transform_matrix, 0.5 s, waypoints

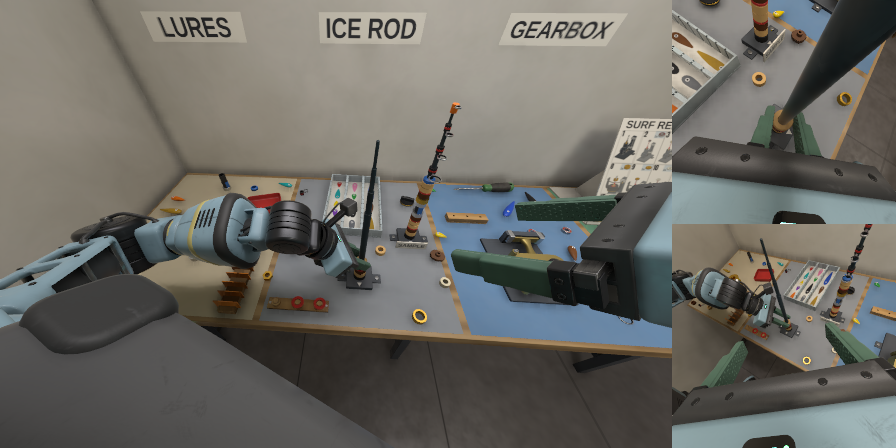R 414 -51 332, 38 68 -63, 87 -49 0, 110. L 496 114 81, 48 -48 -73, -71 -70 -1, 27. Base. Head 26 46. Camera 202 35 504, 63 30 -72, 44 -90 0
right matrix: 0.308 0.871 0.382 0.414 0.547 -0.491 0.679 -0.051 0.779 0.000 -0.627 0.332; gripper: 0.110
left matrix: 0.511 -0.713 0.480 0.496 -0.528 -0.701 -0.479 0.114 0.678 -0.009 -0.735 0.081; gripper: 0.027
base: 0.000 0.000 0.000
head: 0.452 0.800

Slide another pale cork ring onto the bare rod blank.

left matrix: 0.510 -0.712 0.482 0.496 -0.527 -0.702 -0.479 0.114 0.680 -0.009 -0.733 0.073; gripper: 0.042
